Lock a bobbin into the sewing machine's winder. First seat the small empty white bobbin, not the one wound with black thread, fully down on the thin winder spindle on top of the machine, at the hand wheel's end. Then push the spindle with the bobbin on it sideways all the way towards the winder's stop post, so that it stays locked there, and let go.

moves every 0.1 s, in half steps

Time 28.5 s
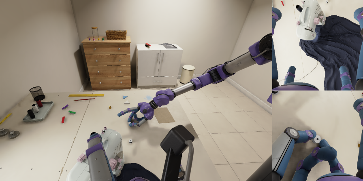C532 R492665407424561479473500596018t500482679i609500679m500520680r526500613 L494569270480576562588485546196t500610679i610500679m500390679r390500679

Rm500497499
Rt500502500m500496499
R500498500t500503499
R500496500t500504499
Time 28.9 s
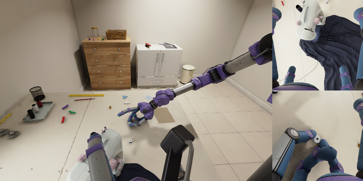C532 R492665407424561479473500596017t500482679i609500679m500519680r526500613 L494569270480576562588485546196t500610679i610500679m500390679r390500679

R498492499t500504498m500497499
R499486497
R495474493500498500500
R485458486501496498500
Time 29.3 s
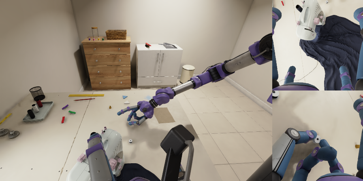C532 R491661406424561478473500596016t500484679i609500679m500519681r526500613 L494569270480576562588485546196t500610679i610500679m500390679r390500679

R474440476502496496500
R464426465504494497500
R459418456504490495500
R456414448503484495500
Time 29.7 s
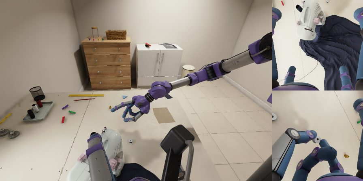C532 R484645398427564476467498594016t500484679i609500679m500519681r526500613 L494569270480576562588485546196t500610679i610500679m500390679r390500679

R461414443501482494500
R466414437501478494500
R473414432500474496500
R480414431499472497500
